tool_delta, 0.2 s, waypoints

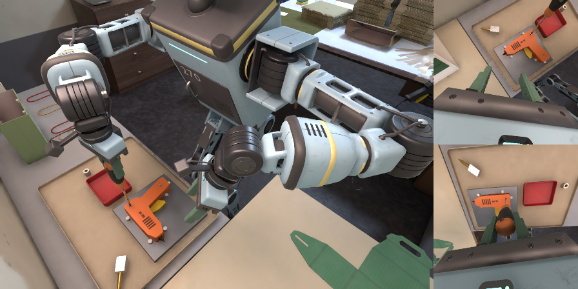R -251 489 389, 1 100 -1, -82 1 58, 33. L -53 509 304, -50 87 -1, -1 1 100, 60. Base. Camera 712, 1 71 70, 100 -1 0

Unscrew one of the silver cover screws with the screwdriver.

R499500502499500439468 L500500500 B500500500
